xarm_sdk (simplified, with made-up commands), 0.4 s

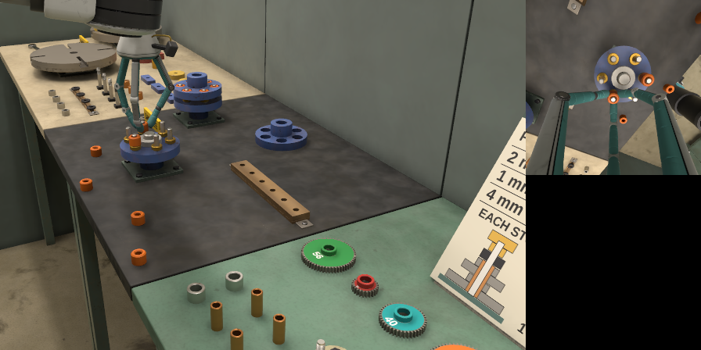R 510 58 84, -4 0 -100, -100 0 4, 17, tips 0 -15 197, 12 8 198, -13 8 198. Base. Camera 178 -1050 524, 44 78 -44, 88 -48 1
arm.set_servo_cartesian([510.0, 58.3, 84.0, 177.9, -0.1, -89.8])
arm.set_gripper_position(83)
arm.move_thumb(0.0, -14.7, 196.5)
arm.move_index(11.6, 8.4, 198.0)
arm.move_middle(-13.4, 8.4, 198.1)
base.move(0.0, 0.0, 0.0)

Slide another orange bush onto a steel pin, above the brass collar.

arm.set_servo_cartesian([507.7, 56.4, 99.3, 177.9, -0.3, -89.8])
arm.set_gripper_position(97)
arm.move_thumb(0.0, -16.4, 196.8)
arm.move_index(13.5, 9.8, 198.0)
arm.move_middle(-15.0, 9.9, 198.2)
base.move(0.1, 0.1, 0.0)
